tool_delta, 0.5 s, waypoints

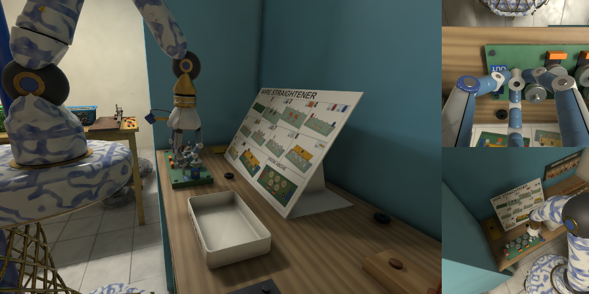R -109 209 576, -8 100 1, 18 1 98, 17, tips 0 -15 146, 16 9 146, -14 8 146. Base. Camera 280, 0 29 96, 100 -1 0

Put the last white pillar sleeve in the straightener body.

R497501529500500500485t500502499i498498499m503498499 B500501500
